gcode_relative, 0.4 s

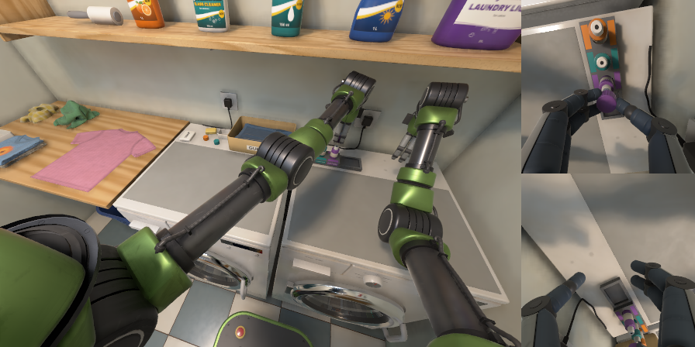R 758 -325 139, 0 0 -100, -92 38 0, 64, tips 0 -41 145, 12 40 146, -12 39 146. L 799 -117 130, 2 -1 -100, 97 -24 2, 15, tips 0 17 144, 12 -17 146, -12 -15 146. Base. Camera 113 20 583, 66 19 -73, 27 -96 0

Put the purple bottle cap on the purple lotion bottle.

T1 G91 G1 X0.0 Y0.0 Z0.0 A0.0 B0.0 C0.0 S64.2
T2 G91 G1 X0.6 Y-0.6 Z-11.7 A0.6 B0.2 C-0.5 S0.8
T2 M100 (thumb) 0.0 1.1 0.5
T2 M100 (index) 0.0 1.1 -1.1
